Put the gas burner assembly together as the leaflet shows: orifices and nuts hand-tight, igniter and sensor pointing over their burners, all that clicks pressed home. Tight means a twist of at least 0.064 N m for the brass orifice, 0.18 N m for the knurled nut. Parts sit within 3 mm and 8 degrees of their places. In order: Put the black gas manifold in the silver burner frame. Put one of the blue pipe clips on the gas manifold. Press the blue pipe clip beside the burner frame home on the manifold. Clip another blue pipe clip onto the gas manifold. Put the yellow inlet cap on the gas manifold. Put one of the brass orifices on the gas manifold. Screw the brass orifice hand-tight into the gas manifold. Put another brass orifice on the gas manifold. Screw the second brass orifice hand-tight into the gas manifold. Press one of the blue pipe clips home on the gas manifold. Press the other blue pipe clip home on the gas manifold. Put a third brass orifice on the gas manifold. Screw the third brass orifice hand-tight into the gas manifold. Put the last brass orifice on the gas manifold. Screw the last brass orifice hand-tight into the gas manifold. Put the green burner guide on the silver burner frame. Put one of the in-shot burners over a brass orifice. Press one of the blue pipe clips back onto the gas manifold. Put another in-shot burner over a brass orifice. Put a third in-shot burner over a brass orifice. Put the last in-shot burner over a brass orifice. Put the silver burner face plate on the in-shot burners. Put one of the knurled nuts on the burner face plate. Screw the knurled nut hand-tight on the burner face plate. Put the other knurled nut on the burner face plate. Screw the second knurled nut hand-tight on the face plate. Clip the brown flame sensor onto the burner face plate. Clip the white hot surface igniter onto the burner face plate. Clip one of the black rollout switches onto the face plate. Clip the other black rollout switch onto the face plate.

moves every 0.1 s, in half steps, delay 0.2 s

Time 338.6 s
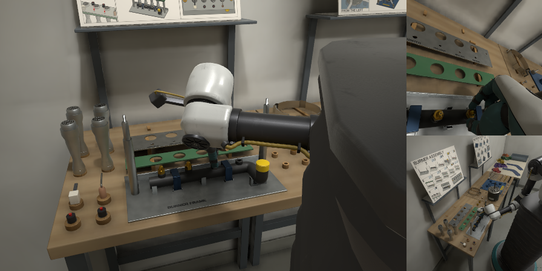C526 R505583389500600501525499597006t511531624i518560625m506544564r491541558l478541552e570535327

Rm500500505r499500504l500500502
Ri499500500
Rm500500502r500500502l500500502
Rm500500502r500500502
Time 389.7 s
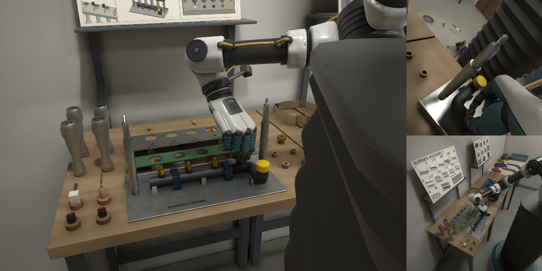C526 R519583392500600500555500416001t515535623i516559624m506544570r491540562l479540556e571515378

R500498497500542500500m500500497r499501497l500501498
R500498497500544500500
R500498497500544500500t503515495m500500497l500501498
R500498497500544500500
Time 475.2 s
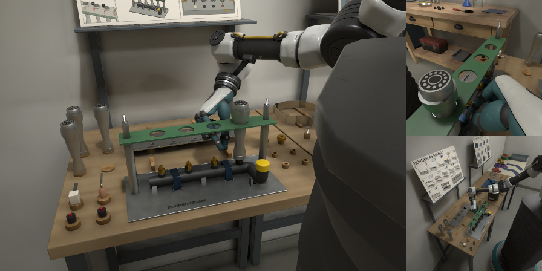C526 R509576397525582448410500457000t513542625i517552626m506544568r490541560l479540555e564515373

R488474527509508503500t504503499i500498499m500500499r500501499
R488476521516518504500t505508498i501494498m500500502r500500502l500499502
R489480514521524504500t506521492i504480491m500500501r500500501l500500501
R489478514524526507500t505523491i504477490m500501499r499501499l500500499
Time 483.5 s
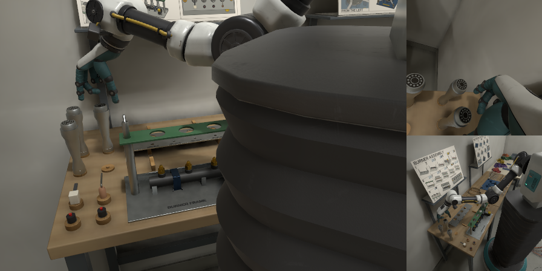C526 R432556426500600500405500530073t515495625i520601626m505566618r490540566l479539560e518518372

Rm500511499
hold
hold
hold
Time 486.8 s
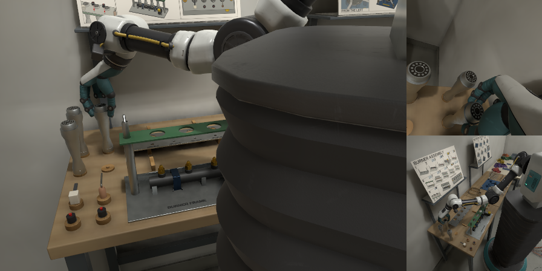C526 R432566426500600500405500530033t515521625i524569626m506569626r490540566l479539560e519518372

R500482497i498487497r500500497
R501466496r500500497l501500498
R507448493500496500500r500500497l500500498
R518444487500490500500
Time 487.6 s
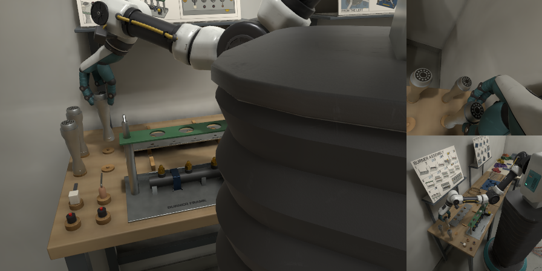C526 R435557424500600500403500524031t515522625i524568626m506568625r490540559l479539553e521520372

R566464460499456499500
R568464460499456499500
R574462460499456499500t503523493r499502499l500501499
R577460460499458499500
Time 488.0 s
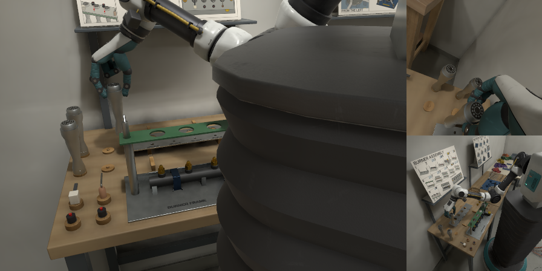C526 R445551418500600501400500500031t515522625i524568626m506568625r490541557l479540552e530524374

R584456459497458500500
R588452460497458500500
R594450460499458499500
R600448460500456500500
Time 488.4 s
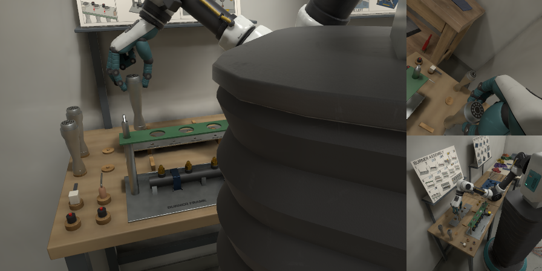C526 R461543410500600501405500469031t515523624i524569626m506568625r490543556l478541551e542527378

R601452458499456499500
R598456458499458499500
R590464456499458499500
R580474454499458499500
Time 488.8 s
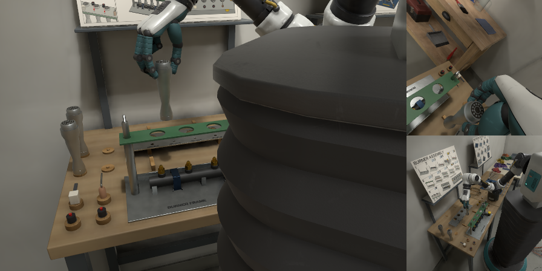C526 R477535403499600501416500446031t515523624i524569626m506568625r490543556l478541551e561524391

R570484456497456497500
R558494459496458499500
R549504461496458499500
R539512465499462499500
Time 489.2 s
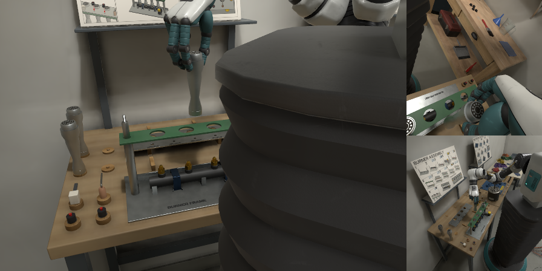C526 R496529394500600501437501422031t515523624i524569626m506568625r490543556l478541551e580512404

R522510477499476499500
R508504488
hold
R499498499500500500500t503522494i498486496m499490496l500501500
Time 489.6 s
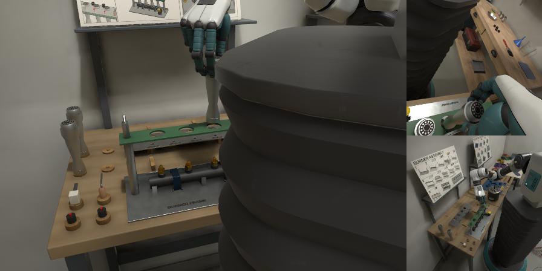C526 R504530388500600500457500410031t515523624i524569626m506568625r490543556l478541551e586508406

hold
hold
R496498499
R496502502499500499500
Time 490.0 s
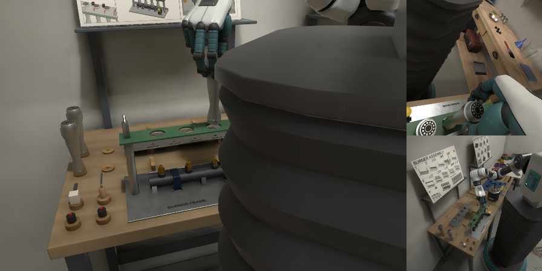C526 R505531388500600500458500409031t516522624i524568626m506568625r490543556l478542551e586508406

R496506502
R497508503496500499500
R496508502
R497506500
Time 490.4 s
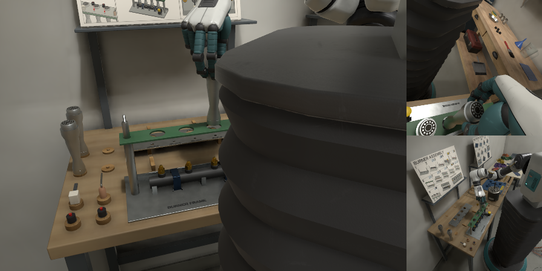C526 R504532388500600499458499409031t516522624i524568626m506568625r490543556l478542551e586509406

R499506499
R499506499
R497506497
R497504497
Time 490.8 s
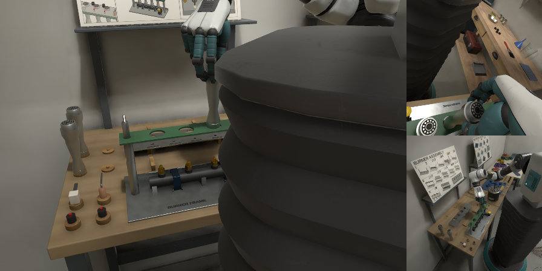C526 R504533389500600497458498409031t516522624i524568626m506568625r490543556l478542551e586510405

R499504499
R499506499
R497506497
R497506497
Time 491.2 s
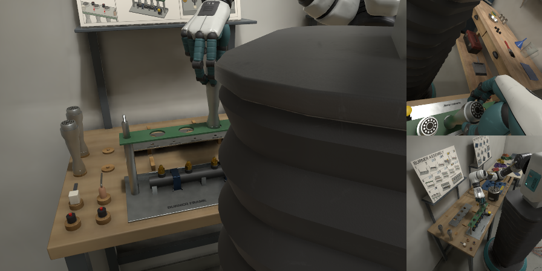C526 R504535389500600497458498409031t516522624i524568626m506568625r490543556l478542551e586511404

R497504497
hold
Rt501522495
hold
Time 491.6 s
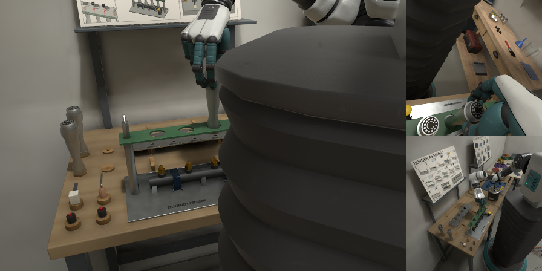C526 R504537389500600497458498409031t516522624i524568626m506568625r490543556l478542551e585512402

hold
hold
hold
R499498499
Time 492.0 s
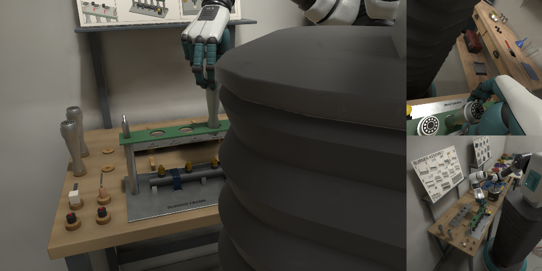C526 R504537389500600497458498409031t515522625i524568626m506568625r490543556l478542551e585513402

R496498499
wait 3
R500510497
R500522497
R499534499
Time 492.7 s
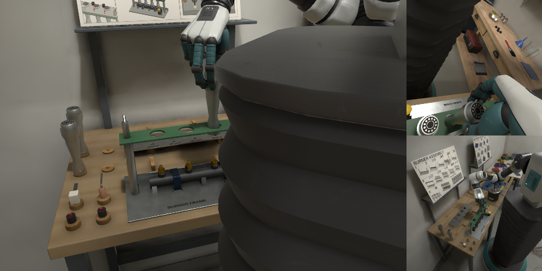C526 R504537389500600498458498409031t515522625i524568626m506568625r490543556l478542551e585513402

R497540497
R497542497
R499542499
R499536499t503523494i497486496m501491497
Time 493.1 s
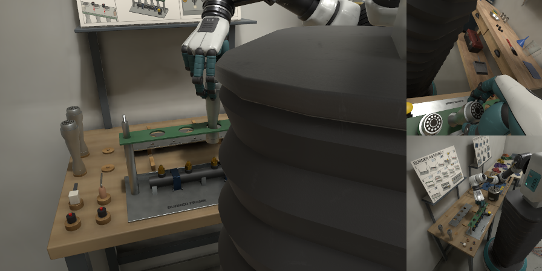C526 R504543389500600497458498409031t515522625i524568626m506568625r490543556l478542551e584517397

R499528499
hold
hold
hold
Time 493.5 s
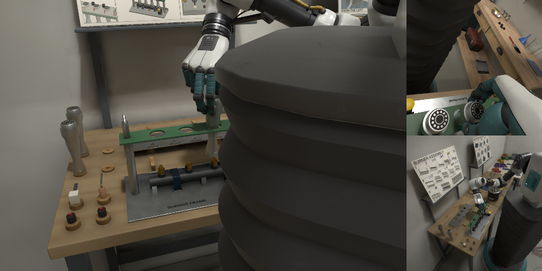C526 R504551389500600497458498409031t515522625i524568626m506568625r490543556l478542551e584521391

R499498499
R499502499
R497506497
R497510497
R499510499
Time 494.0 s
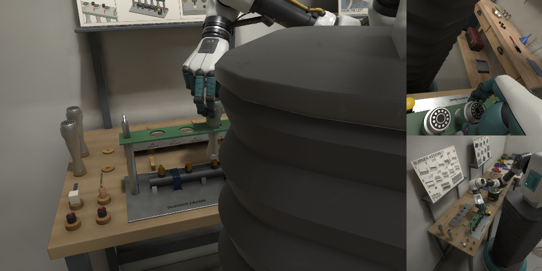C526 R504552389500600497458498409031t515522625i524568626m507568625r490543556l478542551e583522390

R499506499
R499502499
hold
R499500499
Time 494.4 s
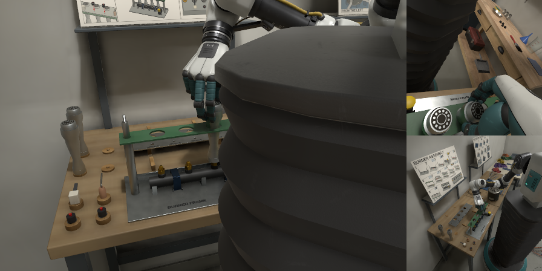C526 R504554389500600497458498409031t515522625i524568626m507568625r490543556l478542551e583523388

hold
R500500497
R499500499
R499500499
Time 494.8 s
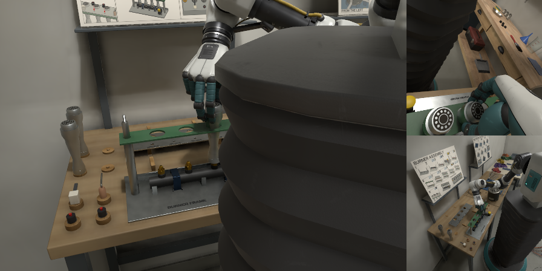C526 R504554389500600497458498409031t515522625i524568626m507568625r490543556l478542551e583523388

hold
hold
R497500497t501512498i499493498m500495499
Rt501500500i500500501m500499500
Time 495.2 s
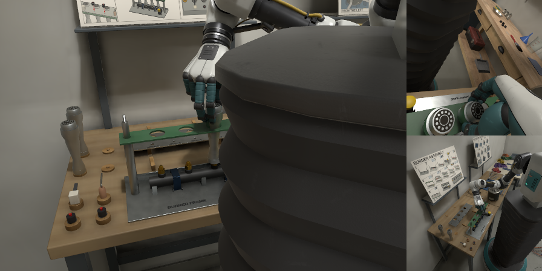C526 R504555389500600498458498409031t515522625i524568626m507568625r490543556l478542551e583523388

Rt500498500i500502500m500502500
Rt500496500i500504500m500504500
Rt500491500i500511499m500511500r500499502l500499501
Rt500493499r501497504l501497503
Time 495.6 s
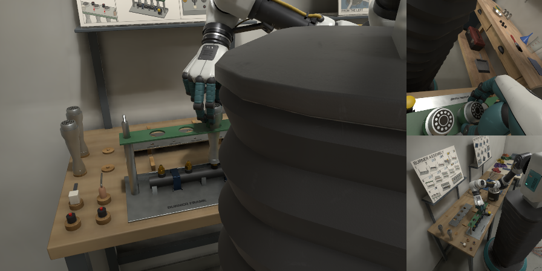C526 R504555389500600498458498409035t516519625i524570626m507570625r490543556l478542551e583524387

Rt500497500i500506500m500506500r500499505l500499504
Ri500501500r500499503l501499503
Rt500501500r500500502l500501504
Rr500500502
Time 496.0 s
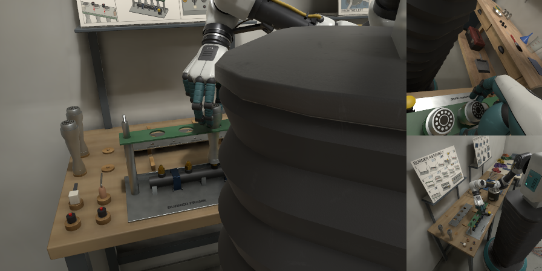C526 R504555389500600497458498409052t515513624i524580626m507579625r490541560l478540554e583524387

Rt500501500r500500502
Rr500500502l501500501
Rr500500502
R499494499r500500502
R499480499r500500502l500499501
R497464500
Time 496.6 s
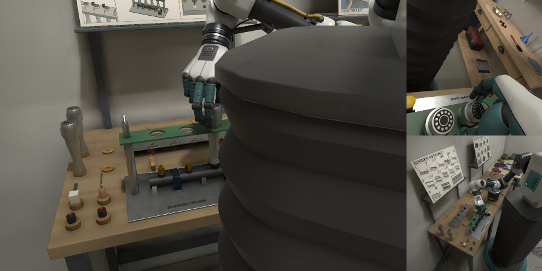C526 R504555389500600497458498409050t515514625i524580626m507580625r490541563l478540558e583524387

R482456505500506500500r500499501
R461456512500512500500l501500501
R425472520501522499500
R396488525503528500500t500499500
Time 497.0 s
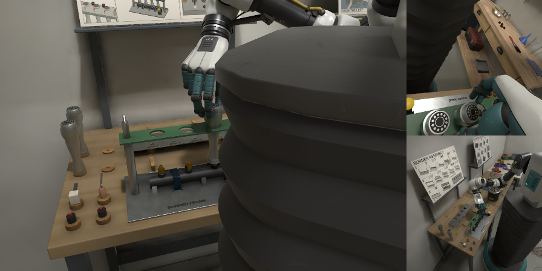C526 R503550389500600498457498410050t515514625i524580626m507580625r490541566l478539559e583521391

R376500523501528501500
R375504518501524501500i500501500m500501500
R373508511503518500500
R374510504503514500500t500499500
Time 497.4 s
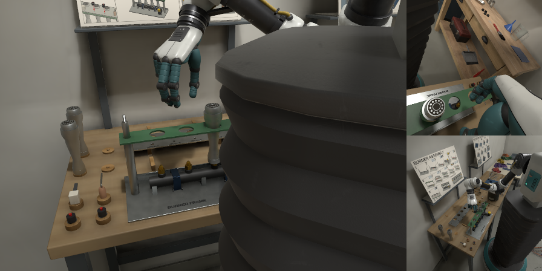C526 R486546394500600498443498418051t515514625i524580626m507580625r490540566l479539560e562528384

R374510501503512500500
R376512500503510500500i500501500m500501500
R374514501504510501500
R377518501504510501500
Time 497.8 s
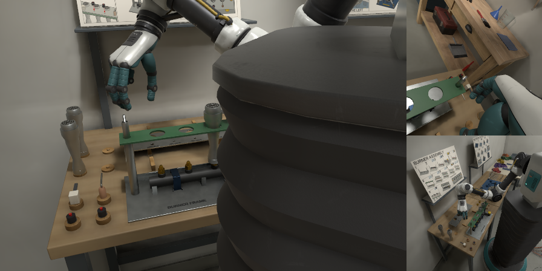C526 R461549396500600498434499424052t515513625i524581626m507580625r490540566l479539560e535526375

R380520504504510501500
R387522505503510503500
R404520505503510503500
R424518505503508503500
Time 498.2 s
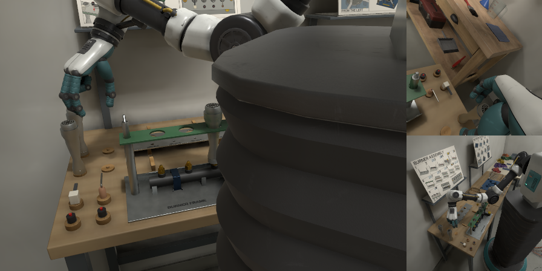C526 R440552397501600499430500428053t515513625i524581626m507581625r490540566l479539560e515515372

R456512502
hold
hold
hold
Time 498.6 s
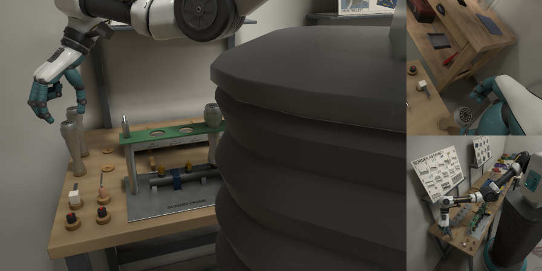C526 R421556398500600499426500432053t515513625i524581626m507581625r490540566l479539560e503503374

hold
hold
hold
R503496497
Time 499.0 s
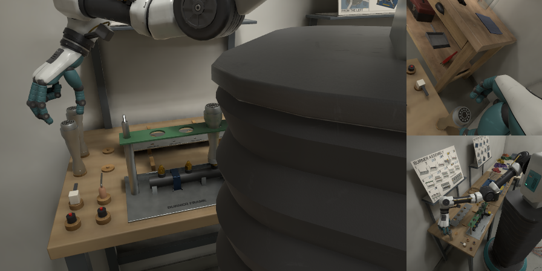C526 R421557398500600500426500433053t515513625i524581626m507581625r490540566l479539560e503503374

hold
hold
hold
R506522497
R508542494
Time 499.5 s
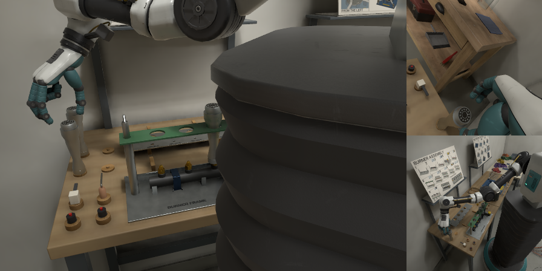C526 R421557398500600500426500433053t515513625i524581626m507581625r490540566l479539560e503503374

R508548494
R503532497
R501518499
R501510499
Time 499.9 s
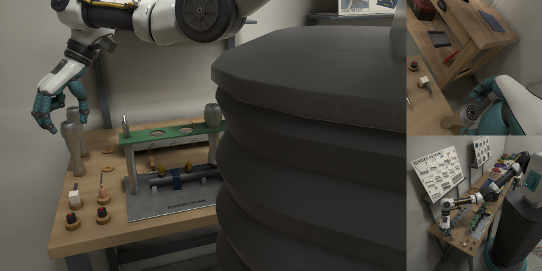C526 R422563398500600500426500432053t515513625i524581626m507581625r490540566l479539560e504504374

hold
hold
R500496497
hold
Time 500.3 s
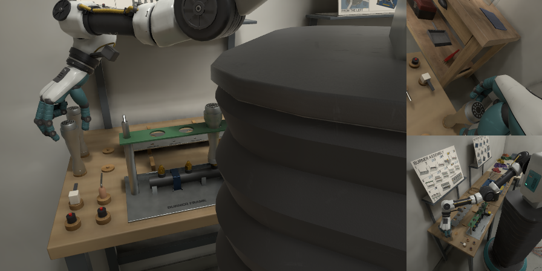C526 R423567398500600500426500432053t515513625i524581626m507581625r490540566l479539560e503503374

hold
Rt500503500i500498500m500498500
R501496496t500508499i500496499m499496499r500501498l500500498
Rt500505500i500495500m500495500r500501500l500499500
R501496496t500504500i500495500m500495500r500500501
Rt500503500i500496500m500496500l500500501
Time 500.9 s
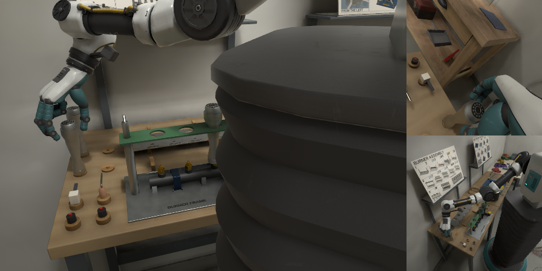C526 R422566398500600500426500433045t515518624i524578625m506578625r490540565l479539559e503503374

Rt500503500i500495500m500495500
Rt499504500i500495500m500495500
Ri500495500m500496500
Rt500499500i500495500m500498500
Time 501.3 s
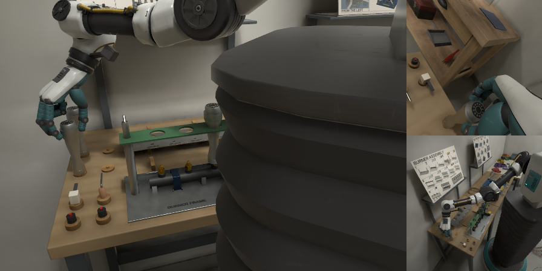C526 R422566398500600500426500433036t515521624i524573625m506572625r490540566l479539560e503503374

Rt501507498i499497499m500497499r500500499l500500499
Rt501517496i499495498m500494498r500500497l500500497
Rt502524494i499492498m499491497l501500497
Rt502521495i499491498r500500497
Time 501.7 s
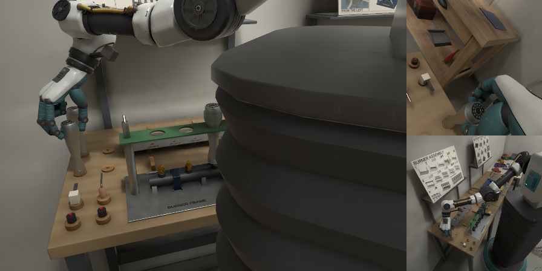C526 R422566398500600500426500433033t515521624i524570625m506570625r490540566l479539559e503503374

Ri499489498m500490497r500500497l501501498
Rt501520495r500500497l501500498
Rr500500497l500500498
Rr500500497l500500498
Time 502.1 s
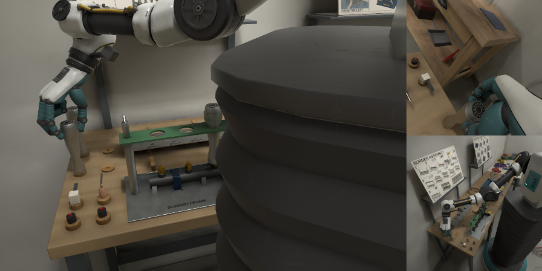C526 R422566398500600500426500433031t516524624i524570625m506570625r490540562l479540556e503503374

hold
Rr500501498l500501498
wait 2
Rr499501498l500501499
hold
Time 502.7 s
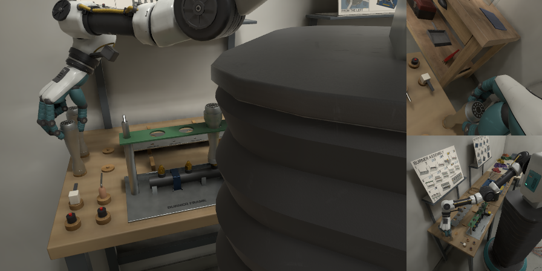C526 R422566398500600500426500433031t515523624i524570625m506570625r490541557l479541552e503503374

hold
R503480497r500502499
R503462497
R508442497
R518430498
R545432499
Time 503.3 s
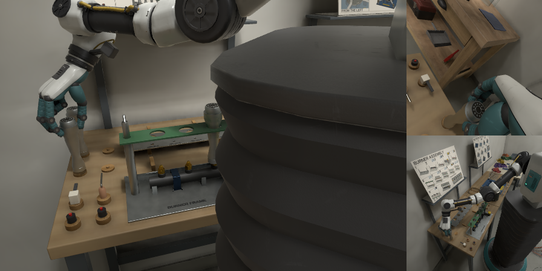C526 R423564398500600500426500433031t515523624i524570625m506570625r490543556l478541551e504504374

R574438501
R599448501
R608450500499502499500
R613450497
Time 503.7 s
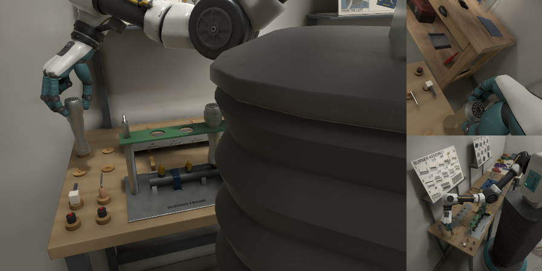C526 R430552398499600500426500433031t515524624i524570625m506570625r490543556l478541551e511512372

R612448496500504497500
R612446493500506497500
R609444488499506499500
R606444479499504499500
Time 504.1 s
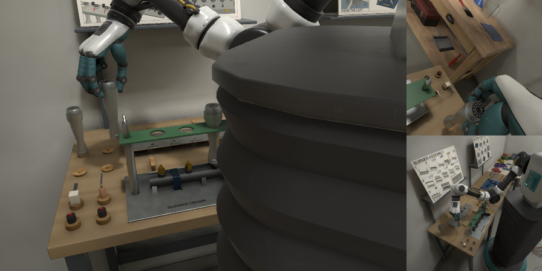C526 R451542398499600501425500434031t515523624i524570625m506570625r490543556l478541551e527523373

R605444471
R602456460499496499500
R595470450499490499500
R581490447497486497500
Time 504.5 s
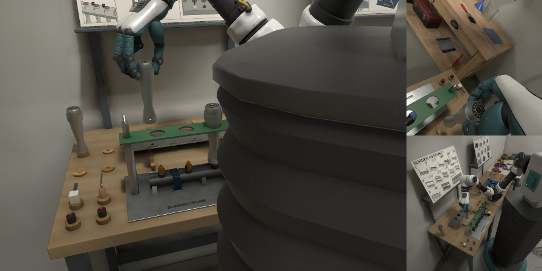C526 R472532395499600501423500437031t515523624i524570625m506570625r490543556l478541551e545527380

R561508453497486497500
R535512470499490499500
R512506484
hold
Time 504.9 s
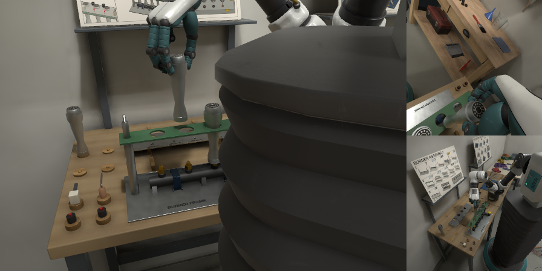C526 R488529386500600501428500431031t515523624i524570625m506570625r490543556l478541551e564527385

R497498497499498499500
hold
R499498499
R499500499
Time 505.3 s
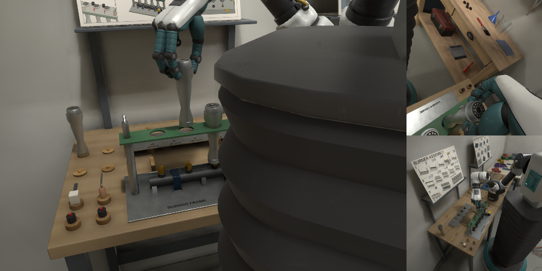C526 R490530384500600500429500429031t515523624i524570625m506570625r490543556l478541551e566528384

R499504499
R500508497499500501500
R501510499
R501510499
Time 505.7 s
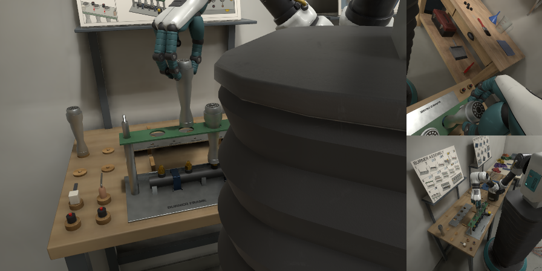C526 R490531385500600500430500429031t515523624i524570625m506570625r490543556l478541551e566528384

R499506499
R499506499
R499506499
R499498499
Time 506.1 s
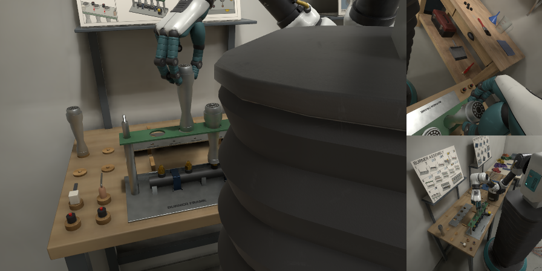C526 R490533385499600499430499429031t515524624i524570625m506570625r490543556l478541551e568528384

R500496497
hold
hold
hold
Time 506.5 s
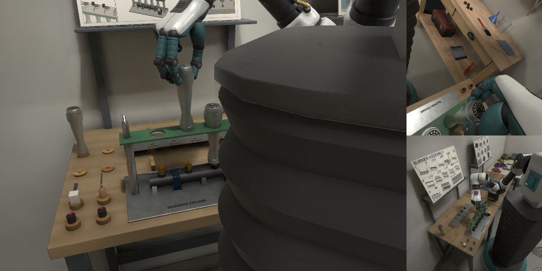C526 R490533385499600499430499429031t515524624i524570625m506570625r490543556l478541551e568528384

hold
R499494499
R499492499
hold
hold
